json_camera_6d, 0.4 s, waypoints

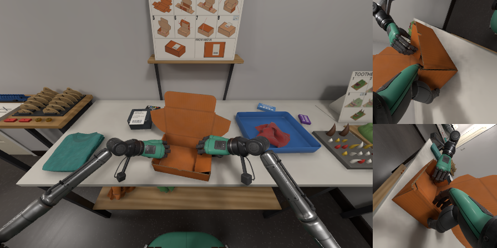R 94 132 549, -9 41 91, -97 -24 1, 39, tips 15 22 124, 21 76 125, 4 76 125, -12 74 122, -28 75 109. L -122 141 602, 6 22 97, -100 -6 7, 6, tips 14 -39 122, 21 -58 124, 4 -60 124, -12 -62 122, -27 -62 110. Base. Head 0 38. Camera 535, 0 -73 -69
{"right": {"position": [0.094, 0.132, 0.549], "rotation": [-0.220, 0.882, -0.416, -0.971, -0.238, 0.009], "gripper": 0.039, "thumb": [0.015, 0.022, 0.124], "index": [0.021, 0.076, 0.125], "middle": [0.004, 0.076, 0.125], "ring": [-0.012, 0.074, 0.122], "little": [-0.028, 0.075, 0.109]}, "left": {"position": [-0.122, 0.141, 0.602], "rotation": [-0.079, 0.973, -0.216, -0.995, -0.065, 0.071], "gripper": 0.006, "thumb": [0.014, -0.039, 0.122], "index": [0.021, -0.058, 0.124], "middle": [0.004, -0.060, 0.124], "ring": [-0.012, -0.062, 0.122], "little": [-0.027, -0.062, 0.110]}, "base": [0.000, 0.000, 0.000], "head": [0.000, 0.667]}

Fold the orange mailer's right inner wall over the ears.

{"right": {"position": [0.101, 0.145, 0.559], "rotation": [-0.183, 0.934, -0.308, -0.975, -0.212, -0.062], "gripper": 0.030, "thumb": [0.015, 0.027, 0.124], "index": [0.021, 0.071, 0.125], "middle": [0.004, 0.071, 0.125], "ring": [-0.012, 0.069, 0.122], "little": [-0.028, 0.071, 0.109]}, "left": {"position": [-0.124, 0.145, 0.608], "rotation": [-0.077, 0.974, -0.214, -0.996, -0.063, 0.070], "gripper": 0.000, "thumb": [0.016, -0.048, 0.119], "index": [0.021, -0.055, 0.123], "middle": [0.005, -0.057, 0.123], "ring": [-0.012, -0.061, 0.121], "little": [-0.028, -0.060, 0.109]}, "base": [0.000, 0.000, 0.000], "head": [0.001, 0.665]}
